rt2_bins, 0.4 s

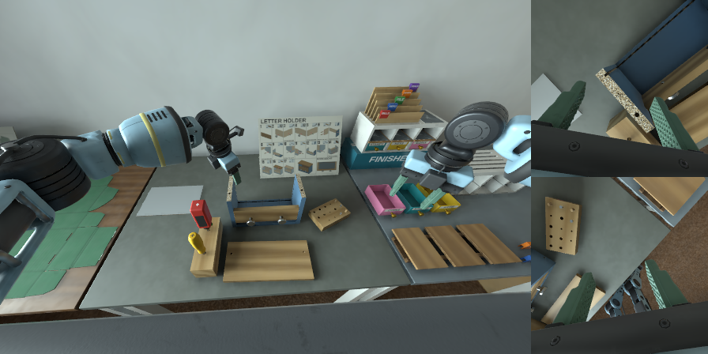R 398 -399 1057, 0 0 -100, -63 -78 0, 62. L 588 95 991, 21 -8 -97, -80 -59 -12, 80. Base. Head -3 45. Camera 123 -4 1424, 71 -4 -70, -5 -100 0

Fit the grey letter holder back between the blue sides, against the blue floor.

0 128 128 128 128 128 128 112 158 194 118 111 111 194 70 128 128 128 128 128
